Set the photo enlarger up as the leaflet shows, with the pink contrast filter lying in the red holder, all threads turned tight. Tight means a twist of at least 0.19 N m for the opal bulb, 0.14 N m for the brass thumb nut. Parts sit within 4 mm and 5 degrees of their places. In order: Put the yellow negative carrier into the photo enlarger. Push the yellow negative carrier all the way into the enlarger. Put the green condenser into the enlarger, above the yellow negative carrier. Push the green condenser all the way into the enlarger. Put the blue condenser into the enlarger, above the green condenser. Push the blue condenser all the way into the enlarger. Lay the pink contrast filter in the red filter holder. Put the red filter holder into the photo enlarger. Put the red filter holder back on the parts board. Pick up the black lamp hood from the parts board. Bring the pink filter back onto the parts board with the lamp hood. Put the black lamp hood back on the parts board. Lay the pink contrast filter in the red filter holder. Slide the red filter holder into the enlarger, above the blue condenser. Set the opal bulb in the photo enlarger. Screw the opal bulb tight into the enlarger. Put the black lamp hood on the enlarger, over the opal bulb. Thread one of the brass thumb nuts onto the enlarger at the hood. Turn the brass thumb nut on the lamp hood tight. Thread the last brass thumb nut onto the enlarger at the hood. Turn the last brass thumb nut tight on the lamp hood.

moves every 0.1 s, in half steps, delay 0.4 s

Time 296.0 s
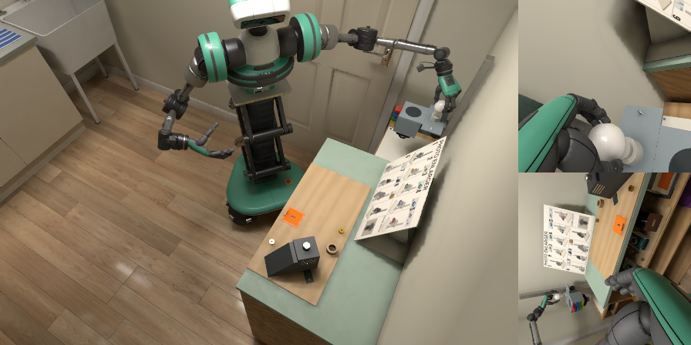C554 R457741468585484550547565441096t515488623i521606624m504606625r487607622l472604602e393763538 L690764527511599495486507599049t517485624i523422625m506421624r490457556l478458551e614723597

Li500502500
Lt498489499i500501500m500502500
L501496494t500499500i500501500m500501500
Lt500501500i500499500m500499500
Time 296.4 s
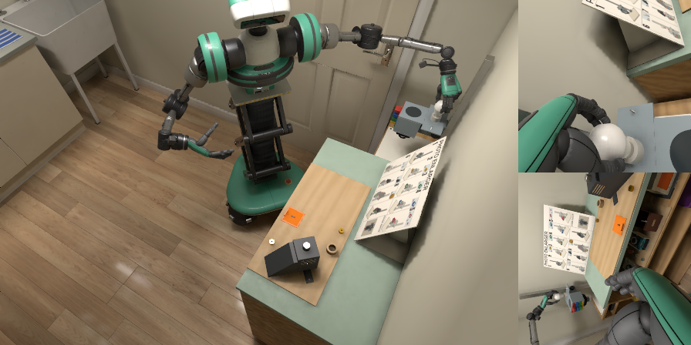C554 R457741468585484550547565441096t515488623i521606624m504606625r487607622l472604602e393763538 L690764527511599494498506600049t519485624i523421625m506420625r490457556l478458551e615720595

Lt500501500i500498500m500498500
Lt500500499i500497500m500497500
Lt500499500i500496500m500496500
Lt498502500i500496500m500496500r500501502l500501502
Lt497501500m500498500r500502506l500501503
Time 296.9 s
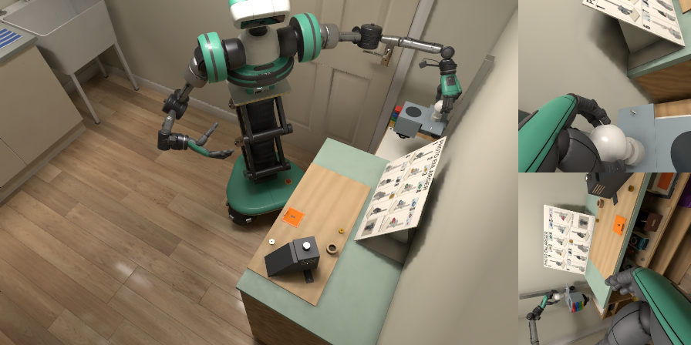C554 R457741468585484550547565441096t515488623i521606624m504606625r487607622l472604602e393763538 L690764526511599494498506600053t519489625i523421625m506420625r490457556l478458551e615720595

Lt496501500r500501505l501503504
Lr500501503l501501505
L500500500500490502500m500500501r500502504
L498500500498470502500l500500503e489536521
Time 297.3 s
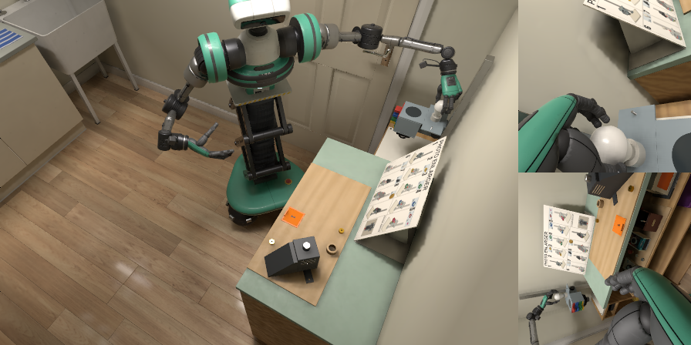C554 R457741468585484550547565441096t515488623i521606624m504606625r487607622l472604602e393763538 L690764526511599494498507600061t518492624i523416625m506416625r490458558l478459553e616720595

L498500500495446503500t500499500
L500498502491422505500r500500502l500500502
L500498500489408507500
L498498500487402506500
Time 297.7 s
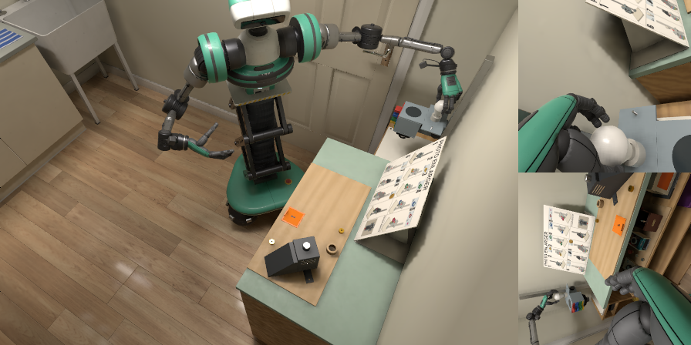C554 R457741468585484550547565441096t515488623i521606624m504606625r487607622l472604602e393763538 L690764526511599494489507599061t515492624i523416625m506415625r490460563l479461558e615722596

L498498498489400507500r500499501
L502500498489400507500m499498500
L504502499489400507500
L504504499489400507500m499498499
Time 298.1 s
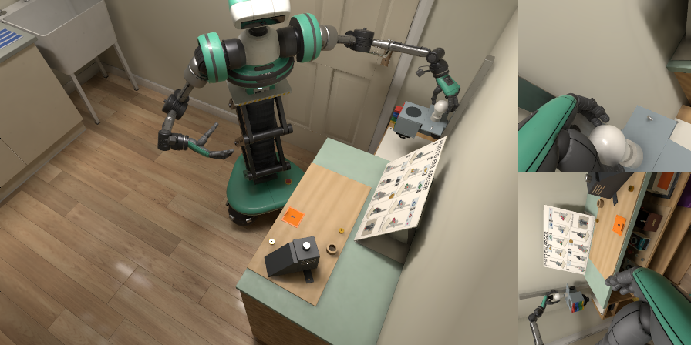C554 R457741468585484550547565441096t515488623i521606624m504606625r487607622l472604602e393763538 L690764526510599494441510580060t515491624i523416625m507416626r490461565l478461559e610730603

L500502498491402507500e532436460
L500500500493412507500e537402453
L500498502493420507500m500501500
L503498508493420505500e524342421
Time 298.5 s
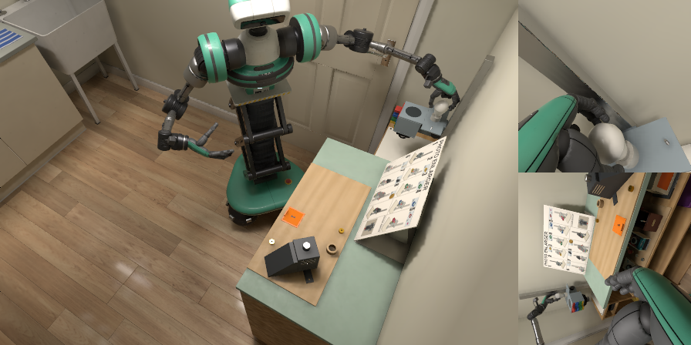C554 R457741468585484550547565441096t515488623i521606624m504606625r487607622l472604602e393763538 L690764526511599493402511514061t515491624i523416625m506415626r490460566l478461559e611729602

L505496511491416505500e509362396
L496500497491418507500
L499496494491428505500
L497498493493446503500
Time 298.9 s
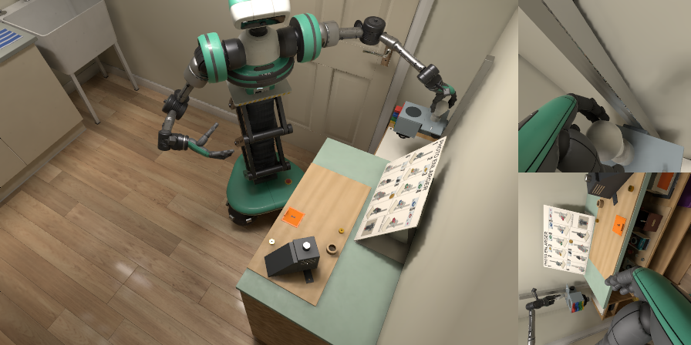C554 R457741468585484550547565441096t515488623i521606624m504606625r487607622l472604602e393764538 L690764526510599494408507463062t515491624i523415625m506414625r490460566l478461560e616713594

L498500498497470504500
L500500500500490502500
hold
hold
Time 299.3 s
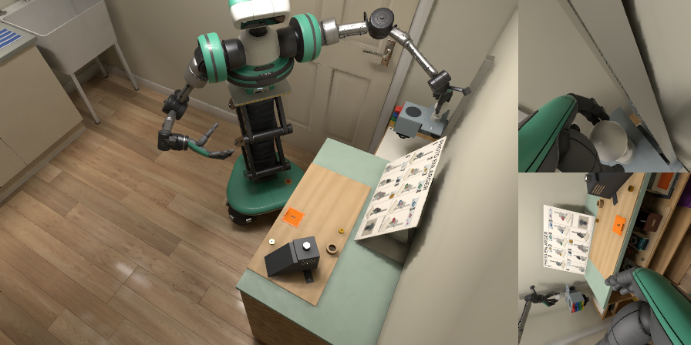C554 R457741468585484550547565441096t515488623i521606624m504606625r487607622l472604602e393764538 L690763526511599494440502420061t515491624i523415625m506415625r490460566l478461560e617693574

hold
Lt500498500m500502500
Lt500495500m500505500
Lm500501500
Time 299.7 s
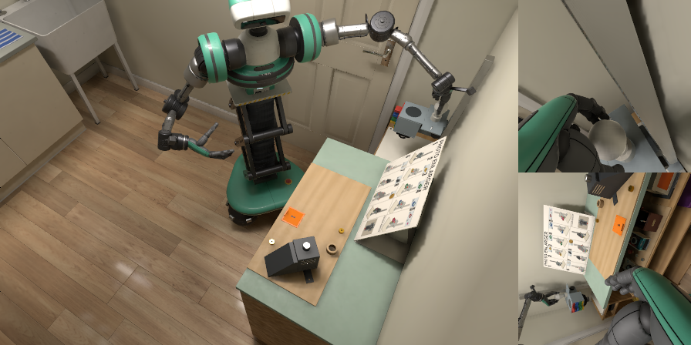C554 R457741468585484550547565441096t515488623i521606624m504606625r487607622l472604602e393764538 L690764526511599494447501415061t515491624i523415625m506415625r490460566l478461560e616693569

Lt500495500m500499500
Lt500496500
Lt500496500
Lt500496500
hold
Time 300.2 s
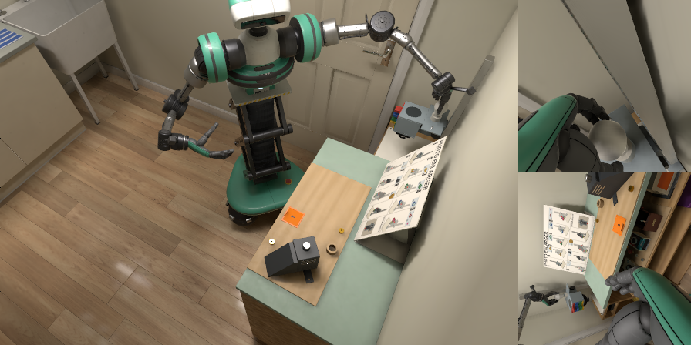C554 R457741468585484550547565441096t515488623i521606624m504606625r487607622l472604602e393764538 L690764526511599494447501415056t515487624i523415625m506416625r490460566l478461560e616693569

Lt500497500
Lt500501500
Lt500494499i500504500m500504500r500500499l501500499
Lt500488498i500508500m500507499r500500497l501500497
L500498500500502500500t501483497i500509500m500509499
L500498502502518498500r500500497
L500498502505542497500t501483497i499509500m500509499r500500497l500500498
L500498502507560497500l500500498
L500498502507570497500i499509499r500500497l500500498
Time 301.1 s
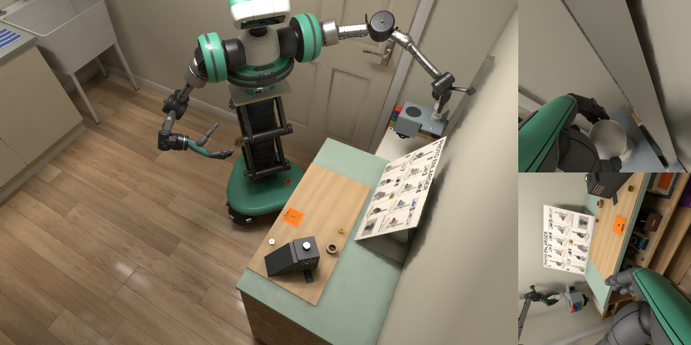C554 R457741468585484550547565441096t515488623i521606624m504606625r487607622l472604602e393764538 L690764526511599494446501416049t515481624i524417625m506417625r490460564l479460557e616693569

L502498502507572495500r500500497l500499498
L499498496507570495500e491640594
L499498494507568493500m501507498r500499497l500499498e480652568
L501498496507568493500
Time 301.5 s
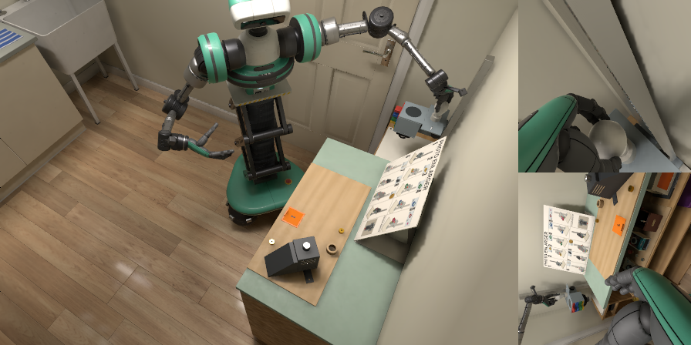C554 R457741468585484550547565441096t515488623i521606624m504606625r487607622l472604602e393764538 L690764526510599494423504436049t515481624i524417626m506418626r491460561l479460555e617694578

L500496498507578491500
L503496496509590491500t504484497m501509498r499499499l500499498
L502494498510598489500
L503496496510600489500e484516526
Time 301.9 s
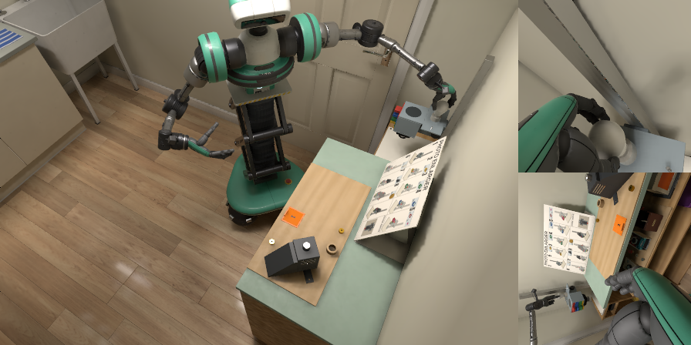C554 R457741468585484550547565441096t515488623i521606624m504606625r487607622l472604602e393763538 L690764527509599494401508486048t513480624i524417625m505417626r491459557l479459553e614722598

L502498498509600491500t504482496i500506499r500498499
L503498496509600493500
L505498497509600493500t502482497i500505500
L503498494509598495500
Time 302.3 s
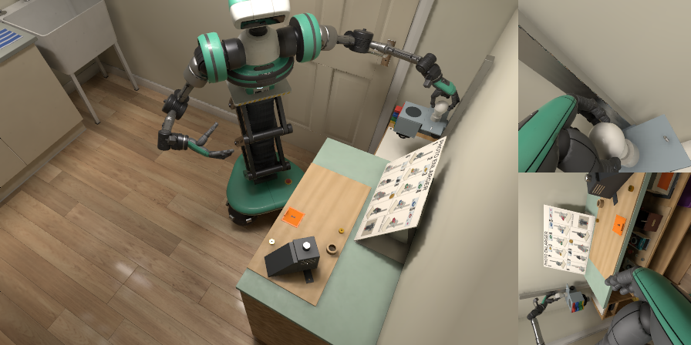C554 R457741468585484550547565441096t515488623i521606624m504606625r487607622l472604602e393764538 L689764527510599495414511550048t515482624i523420625m506418625r490458556l478458551e609732605

L501498494507582495500t500481496i500503500m500505499
L501498494507564497500t499480496m500503499
L503496496502540498500
hold
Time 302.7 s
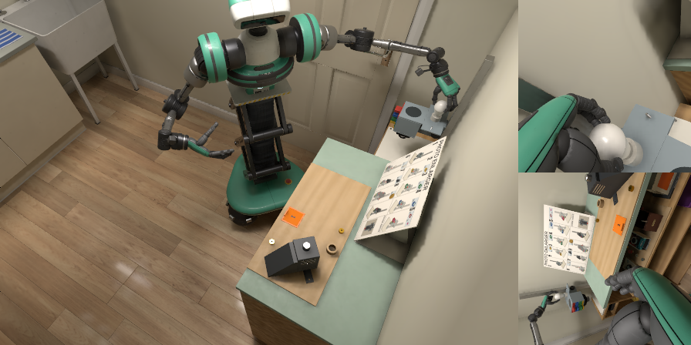C554 R457741468585484550547565441096t515488623i521606624m504606625r487607622l472604602e393764538 L690764527511599495467508594048t517484625i523421625m506420625r490457556l478458551e612727601

Lt497479496
hold
Lt497483497
Lt499493499i500501500m500501500
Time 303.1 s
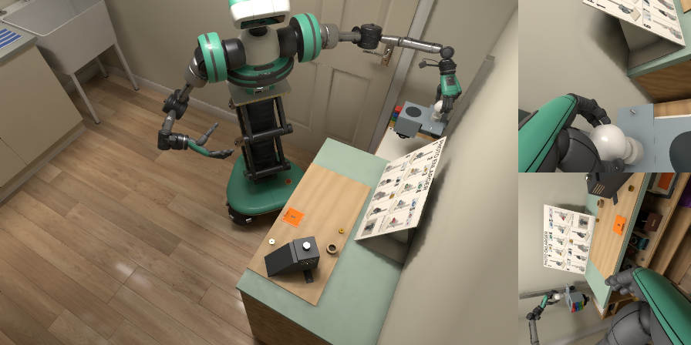C554 R457741468585484550547565441096t515488623i521606624m504606625r487607622l472604602e393764538 L690764527511599494498506600049t518485624i524422625m506421624r490457556l478458551e615720595

Lt500501500i500499500m500499500
Lt500501500
Lt500501500i500497500m500498500
Lt499500500i500497500m500497500
Lt499502500i500495500m500495500
Lt497502500m500497500r500501502l500501501
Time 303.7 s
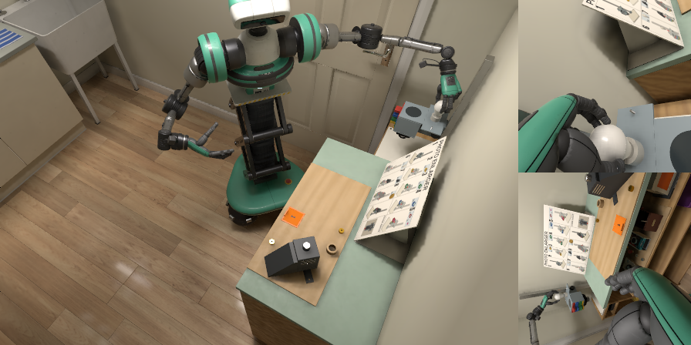C554 R457741468585484550547565441096t515488623i521606624m504606625r487607622l472604602e393764538 L690764526511599494499507600052t519488625i524421625m506420624r490457556l478458551e616720594

Lt496501500m500498501r500502506l500502505
Lt496500500r500502504l500502504
Lr500502507l501501506
L502502502t499499500
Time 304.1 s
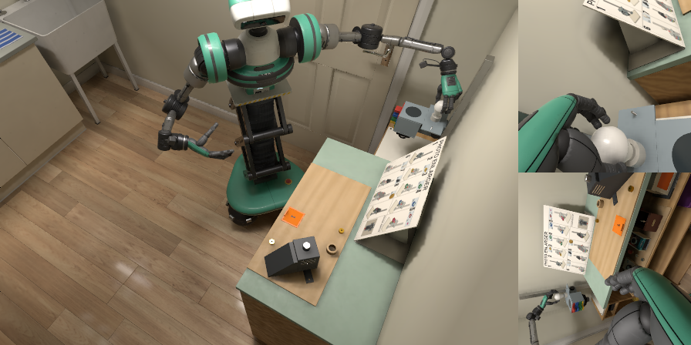C554 R457741468585484550547565441096t515488623i521606624m504606625r487607622l472604602e393764538 L690763526511599493498507600059t519491625i524417625m506416624r490457556l478458551e616720594

L501504504r500501505l501500504
L500504502500484502500
L500502500498462502500
L500500500493438503500
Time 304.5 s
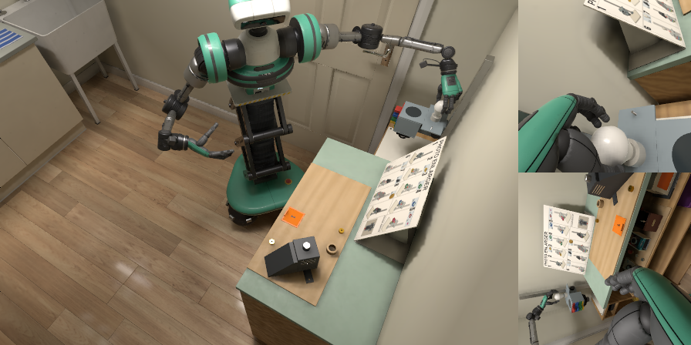C554 R457741468585484550547565441096t515488623i521606624m504606625r487607622l472604602e393764538 L690763526511599494498507600061t515492625i524416625m506415625r490460562l478461556e616719594

L500498502491418505500
L500498502489406507500
L498498498487400506500e480528525
L500498498487400504500
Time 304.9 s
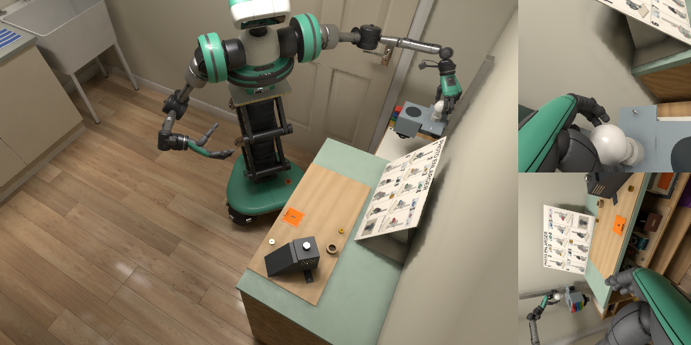C554 R457741468585484550547565441096t515488623i521606624m504606625r487607622l472604602e393764538 L690764526511599495481507598061t515491625i524416625m506415625r490460566l479461559e613725600

L503500496489400507500m499498500
L505504497491400509500m499498500
L503502496491398509500
L500500500491406507500e535430456
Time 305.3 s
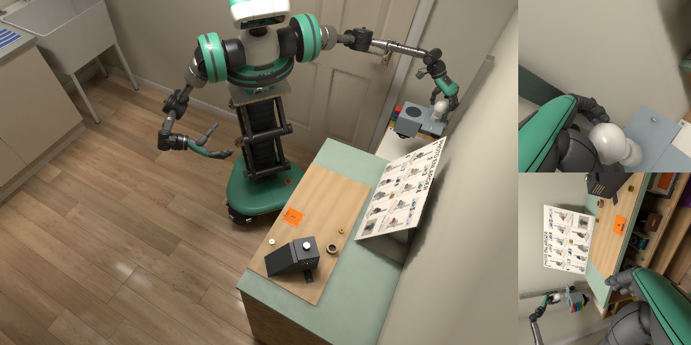C554 R456741468585484550547565441096t515488623i521606624m504606625r487607622l472604602e393763538 L690764527511599494425512565060t515491625i524416625m507417626r490460566l479460559e609732606

L500498502491416505500
L499500504493424505500
L503498508493424505500e522340416
L505494509493418505500m501501500e507372396
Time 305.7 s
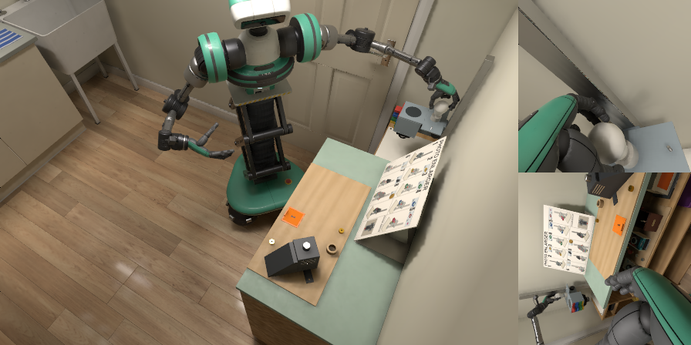C554 R457741468585484550547565441096t515488623i521606624m504606625r487607622l472604602e393763538 L690764526510599494401510500061t515491625i524416625m506415625r490460566l479460559e613724599

L497500495491422507500e500430389
L497500493491430505500
L498500498493448503500
L500500500497474504500
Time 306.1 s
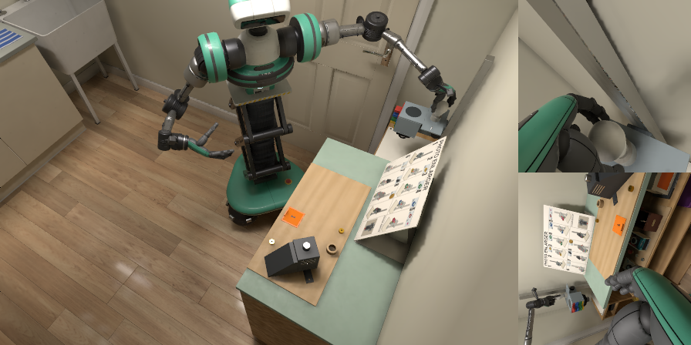C554 R457741468585484550547565441096t515488623i521606624m504606625r487607622l472604602e393763538 L691764528511599494415506447061t515491625i524415625m506414626r490460566l479460559e617697584

L500498500500492502500
hold
hold
Lt500496500i500506501m500505500
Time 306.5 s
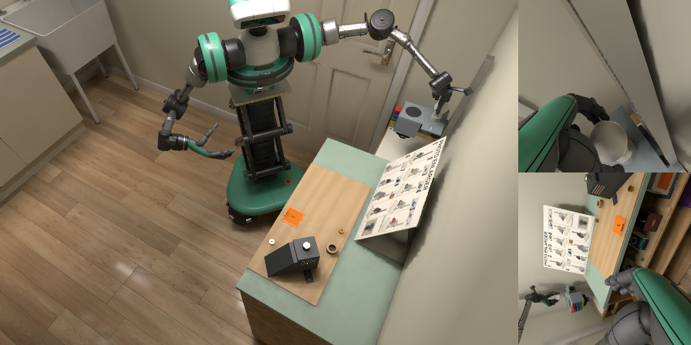C554 R457741468585484550547565441096t515488623i521606624m504606625r487607622l472604602e393763538 L690764527511599494446501416061t515491625i524415625m507415626r490460566l479460559e616693570

hold
Lt500496500i500505500m500505500
L500500500t500496500i500499500m500500499
Lt500496500m500499500
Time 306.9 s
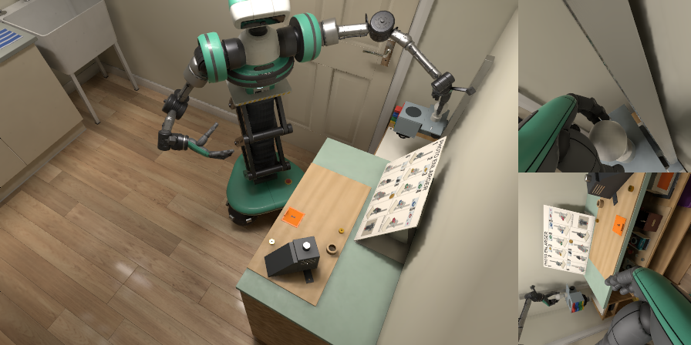C554 R457741468585484550547565441096t515488623i521606624m504606625r487607622l472604602e393763538 L690764526511599494447501415060t515491625i524416625m507416626r490460566l479460559e616693569

Lt500496500
Lt500496500
Lt500496500
Lt500498500i500501500m500502500
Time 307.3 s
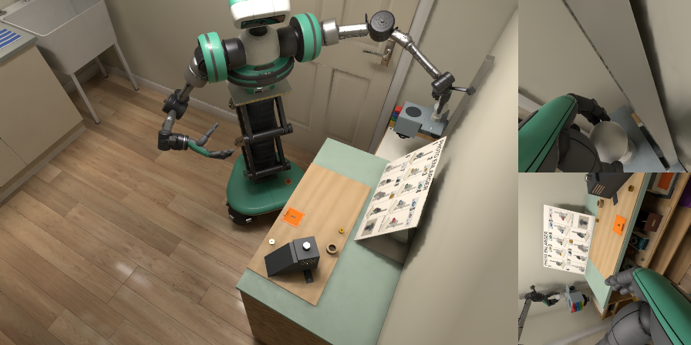C554 R457741468585484550547565441096t515488623i521606624m504606625r487607622l472604602e393763538 L690764527511599494447501415053t515486625i524418626m507418625r490460566l479460559e616693569

Lt500490498i499506499m499507498r500499498l500500499
Lt501481496i499510499m499511498r500500497l500500497
Lt501478495i499511499m499512497
L500498502500510500500t502477495i499512499m500512498r500500497
L500498502504532499500t502477495r500500497l501499498
L500498502507554497500l501499498
L502498502507568495500r500500497l501499498
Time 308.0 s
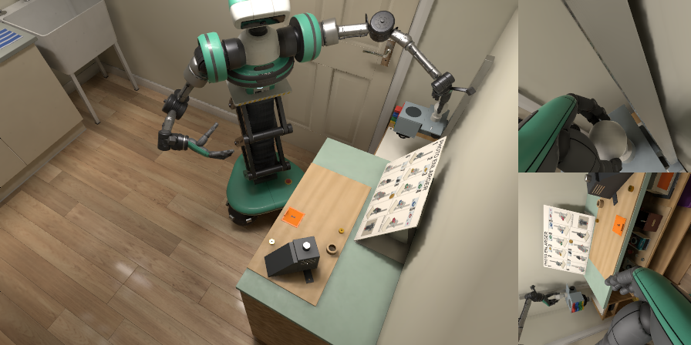C554 R457741468585484550547565441096t515488623i521606624m504606625r487607622l472604602e393763538 L690764527511599494447501415049t515483624i524418625m506418625r490460564l479460558e616693569

L501498504507572495500t501477495l500500498
L500498498507572495500
L499498494507568493500r500499497l500500498e485644577
L499498496507566493500
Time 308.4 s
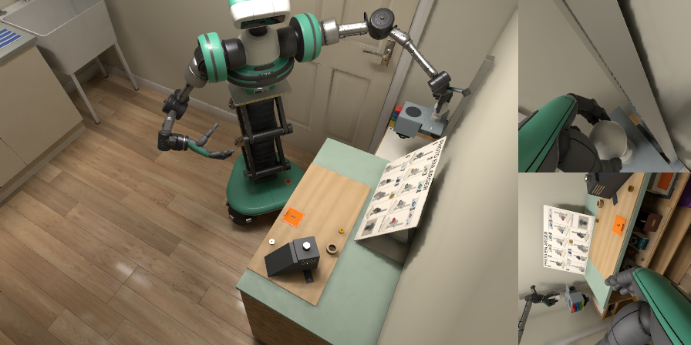C554 R457741468585484550547565441096t515488623i521606624m504606625r487607622l472604602e393763538 L690764527510599494427504432048t516482624i524419626m506419625r490460561l479460555e617695581

L502496500507572491500m501513496l500499498
L502496498509586491500
L502496498510596489500r499499499
L502496498510600489500
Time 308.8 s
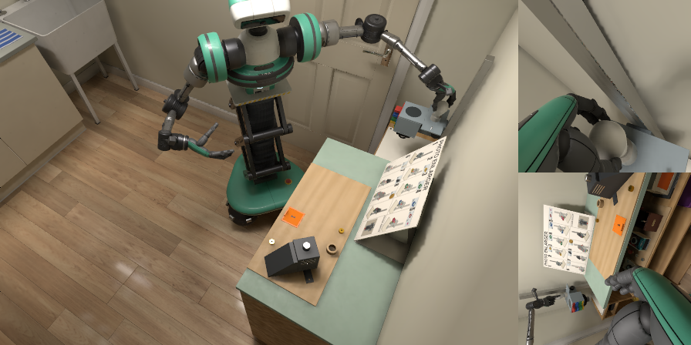C554 R457741468585484550547565441096t515488623i521606624m504606625r487607622l472604602e393763538 L690765527509599494403507475048t514481624i524419626m505418626r490459558l479460553e615720597

L502494498508600489500
L503494496508600489500r500498499
L501494494508600489500
L501496492509602491500
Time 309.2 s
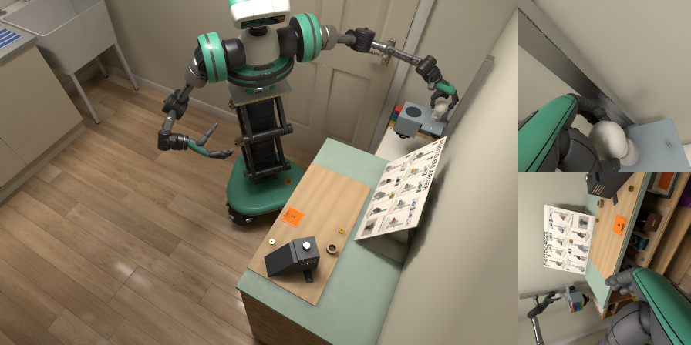C554 R457741468585484550547565441096t515488623i521606624m504606625r487607622l472604602e393763538 L690765527509600495407510536048t513482624i524419626m506419626r490459556l478459551e609731604

L501498494507592493500t497476495
L501498496505574495500t493476495i500509499m501509499
L502498498505550497500t489475494i500506499m501508499e519450466
L506498501502526498500
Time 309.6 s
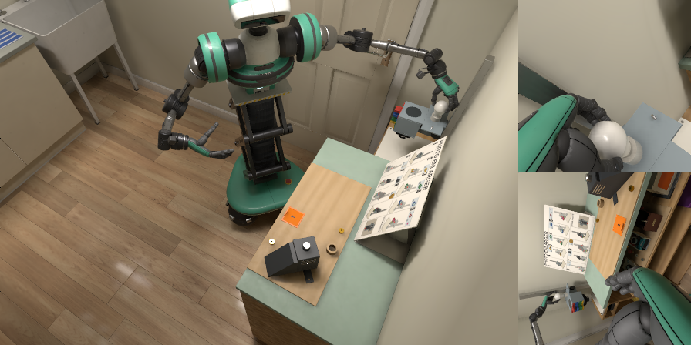C554 R457741468585484550547565441096t515488623i521606624m504606625r487607622l472604602e393763538 L690765527510599495445509583048t519483624i523420626m505420625r490457556l478459551e610730603

Lt485476494
Lt484476494
Lt483476494
Lt490486498i500503500m501505500
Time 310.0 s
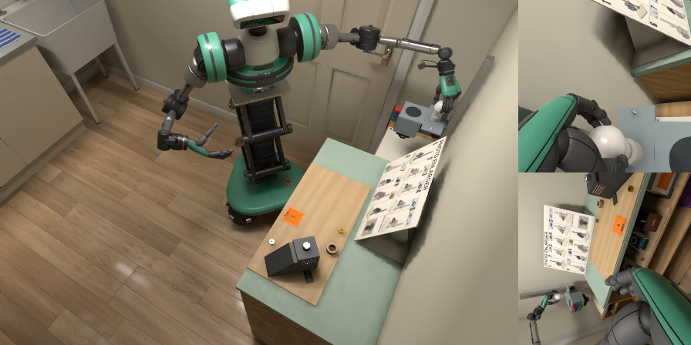C554 R456741468585484550547565441096t515488623i521606624m504606625r487607622l472604602e393763538 L689764526511599494494506600045t525483624i523424625m506422625r490457556l478459551e615721595

Lt498498500i500501500m500501500
Lt500501500i500499500m500499500
Lt499501500i500498500m500498500
Lt498501500i500497500m500497500
Lt497501500i500497500m500497500
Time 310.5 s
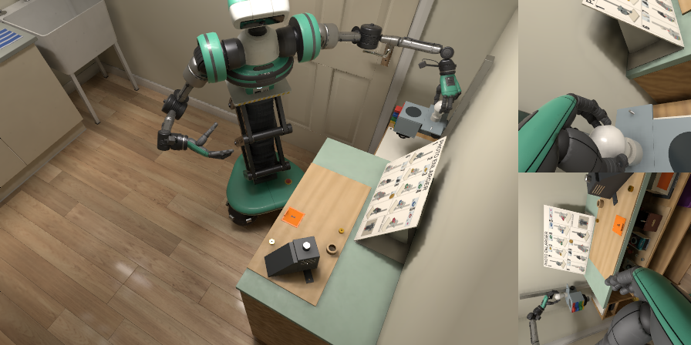C554 R456741468585483550547565441096t515488623i521606624m504606625r487607622l472604602e393763538 L689764527510599494498506600045t525483624i524424625m506422625r490457556l478459551e615720595

Lt493506500i500494500m500494500r500502502l500501502
Lt490506500m500496500r500501504l500501503
Lt488505500i500496500r500502507l501503504
Lt493501500r500501506l501501505
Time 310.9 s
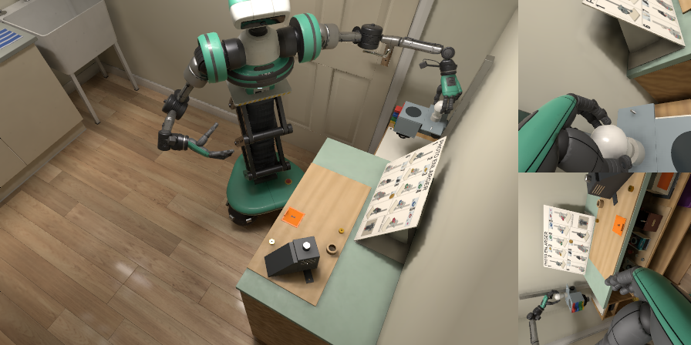C554 R457741468585484550547565441096t515488623i521606624m504606625r487607622l472604602e393763538 L690764526511599494498506600051t528487624i524421625m506420625r490457556l478459551e616720594

L500500500500492500500r500501503
L498500500498474502500r500500502l500500503
L498500500495452503500r500500502
L500500502491428505500l500500502
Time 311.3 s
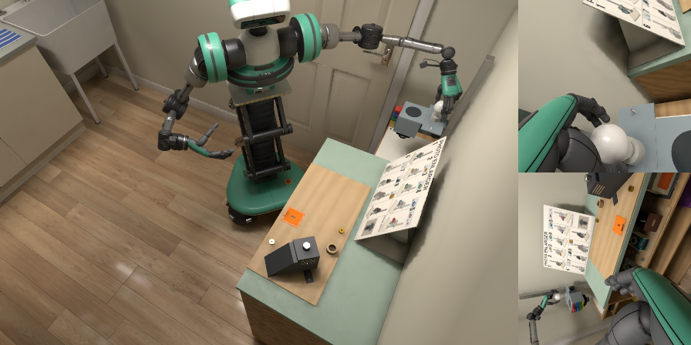C554 R457741468585484550547565441096t515488623i521606624m504606625r487607622l472604602e393763538 L690764526511599494498506600062t516492625i524416625m506415625r490459561l479461555e616719594

L500498502489412505500r500500502
L500498500489406505500
L498496498489406507500
L502500498489404507500
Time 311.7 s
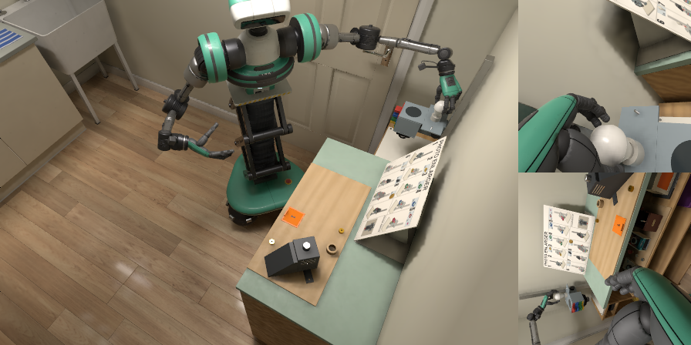C554 R457741468585484550547565441096t515488623i521606624m504606625r487607622l472604602e393763538 L690764526510599495481507598061t515492624i524416625m506415625r490459564l479461558e614724598

L504502499489404507500m499497500
L505504497489404507500
L503502496491404509500
L500502498491404509500
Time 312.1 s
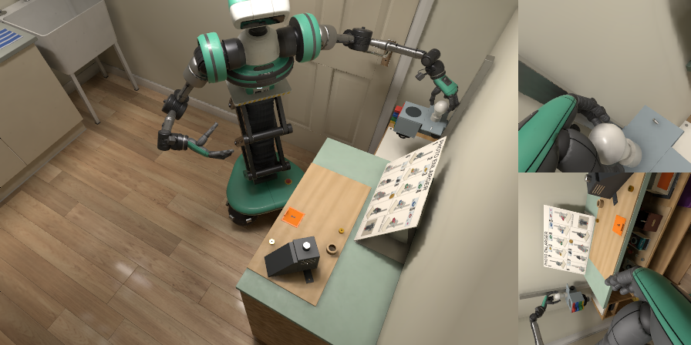C554 R456741468585484550547565441096t515488623i521606624m504606625r487607622l472604602e393763538 L690764527511599494427512567060t515492624i524416625m507417625r490459565l479461559e609730606

L498500500491408507500
L501498506493420505500m500501500e530344432
L505494511495438503500
L500498502497468504500
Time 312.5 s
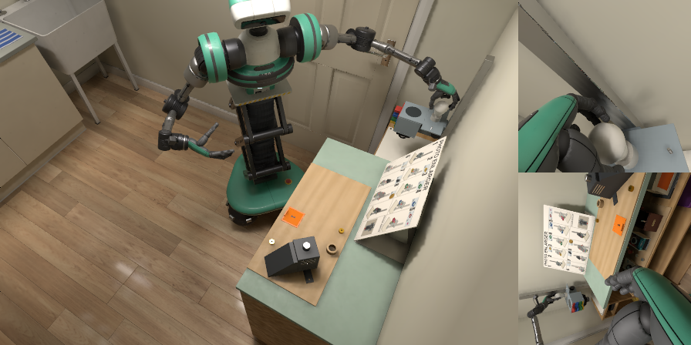C554 R457741468585484550547565441096t515488623i521606624m504606625r487607622l472604602e393763538 L690764526510599493401510497062t515492624i524416625m506415625r490459566l479461559e614722599

L498498498498490502500
hold
L500500500500500500500
hold
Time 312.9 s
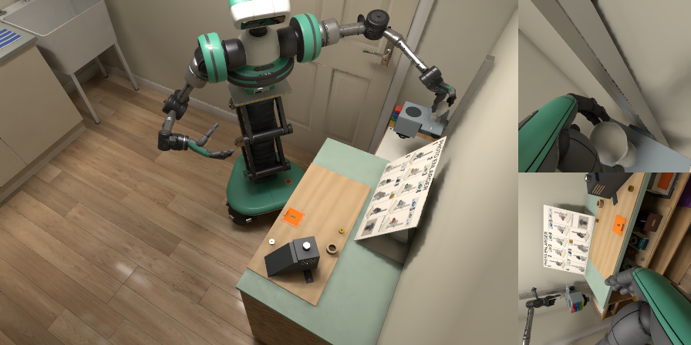C554 R457741468585484550547565441096t515488623i521606624m504606625r487607622l472604602e393764538 L690764527511599494414507449061t515492624i524416625m506415625r490459566l479461559e617699587

hold
hold
Lt500499500i500501500m500501500
Lt500495500i500505500m500505500
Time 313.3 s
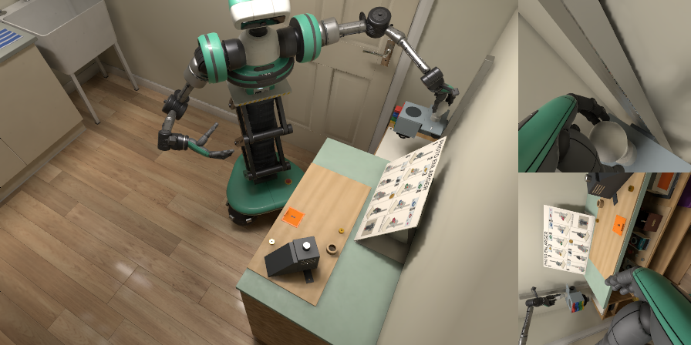C554 R457741468585484550547565441096t515488623i521606624m504606625r487607622l472604602e393764538 L690764527511599494415506447061t515492624i524416625m506415625r490459566l479461559e617698586

hold
Lt500495500i500505500m500505500
Lt500496500i499500500m500499500
Lt500496500i500499500
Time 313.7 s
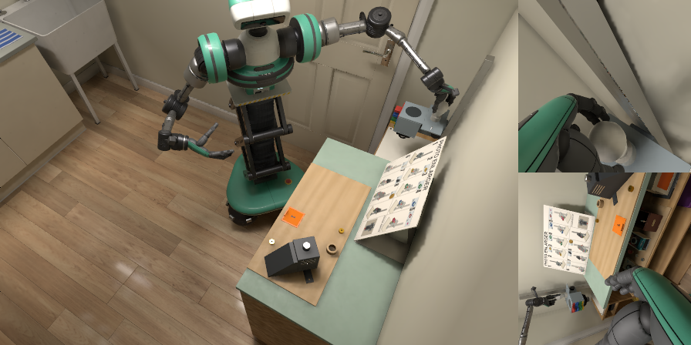C554 R457741468585484550547565441096t515488623i521606624m504606625r487607622l472604602e393764538 L690764527511599494415506447059t515491624i524417625m506416625r490459566l479461559e617698586

Lt500496500
Lt500496500
Li499503500m500503500
Lt501488498i499508500m500508499r500500498l500500498
Lt501480496i499512499m500512498r500500497l501500497
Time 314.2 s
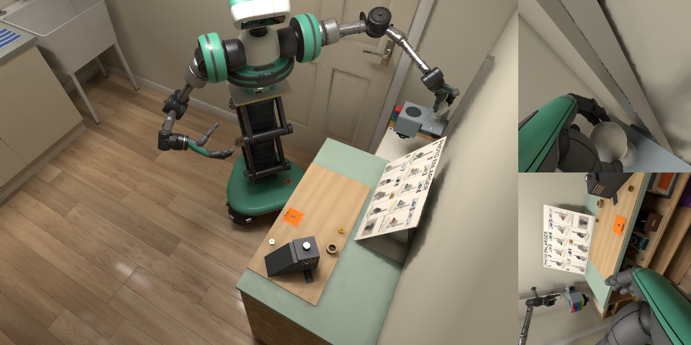C554 R457741468585484550547565441096t515488623i521606624m504606625r487607622l472604602e393764538 L690764527511599494415506447053t515485625i524418625m506417625r490459566l479461559e617698586

L500498502502516498500t501478495i499512499
L500498502504538499500t501477495i499513498m500512497r500500497l501499497e496582554
L499498496505558497500r500500497e484640566
L499498496505570495500t496477495m500511498l500500498
L500496498507578493500t495478495i500514498m501511498r500500497l500500498
L500496500509586491500t491479495l500500498
